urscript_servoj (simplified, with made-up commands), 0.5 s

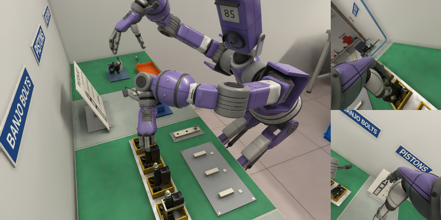R joints 155 27 -71 73 -101 103 -136, 586 -120 1182, 0 0 -100, 100 0 0, 96, tips 15 -12 123, 21 106 124, 4 106 125, -13 107 122. L joints 144 23 -103 78 76 -107 118, 624 172 929, -1 -1 -100, -34 -94 1, 21, tips 15 -29 124, 24 -65 126, 6 -65 126, -10 -40 66. Torso joints 275. Base. Camera 733 726 1491, -26 -76 -59, -94 35 -4
right: servoj([2.7107, 0.4715, -1.2337, 1.2782, -1.7666, 1.8007, -2.3776])
right: rq_move(0)
right: set_thumb([0.015, -0.012, 0.123])
right: set_index([0.021, 0.106, 0.124])
right: set_middle([0.004, 0.106, 0.125])
right: set_ring([-0.013, 0.107, 0.122])
left: servoj([2.5073, 0.4067, -1.8061, 1.3552, 1.3233, -1.8644, 2.0619])
left: rq_move(199)
left: set_thumb([0.015, -0.029, 0.124])
left: set_index([0.024, -0.065, 0.126])
left: set_middle([0.006, -0.065, 0.126])
left: set_ring([-0.010, -0.040, 0.066])
set_torso([0.275])
set_base([0.000, 0.000, 0.0000])

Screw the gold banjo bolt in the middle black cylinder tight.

right: servoj([2.7137, 0.4707, -1.2324, 1.2770, -1.7658, 1.8027, -2.3777])
left: servoj([2.5328, 0.0969, -2.1080, 0.7547, 1.7616, -2.0127, 2.4267])
left: set_index([0.024, -0.066, 0.126])
